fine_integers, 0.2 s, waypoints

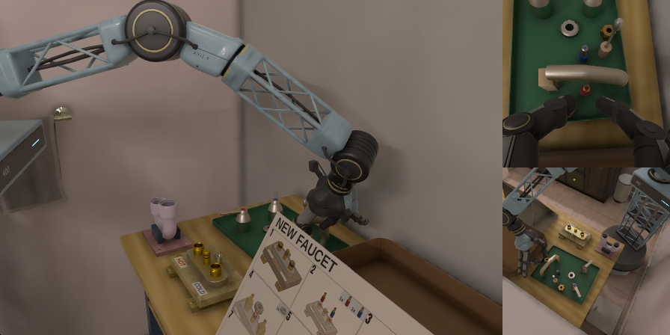R 879 -50 897, -11 52 -85, 95 31 6, 24, tips 0 -25 176, 30 125 157, 0 23 178, -30 123 159. Camera 598 -1047 1453, 11 93 -36, 99 -12 -1
87911,-5036,89687,-15501,-21890,-5146,2427,0,-2500,17614,3034,12480,15669,0,2257,17821,-3034,12281,15874

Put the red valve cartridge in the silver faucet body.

87794,-4464,88766,-15495,-21901,-5143,2401,0,-2492,17621,3034,12516,15680,0,2297,17866,-3034,12506,15719
